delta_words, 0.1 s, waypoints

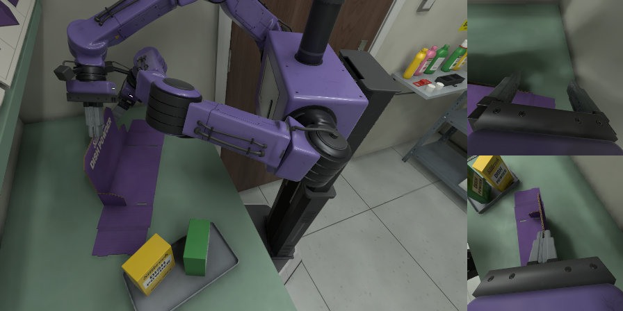R -303 441 453, 4 82 -57, -100 -1 -8, 2. L -339 527 663, -63 77 -6, -10 0 100, 94. Base. Camera 616, 7 74 67, 100 -10 0

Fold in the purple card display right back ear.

R left 1 down 8 away 1 tipaway 0 close 2 L right 22 down 39 near 5 cw 1 tipleft 5 B500500500
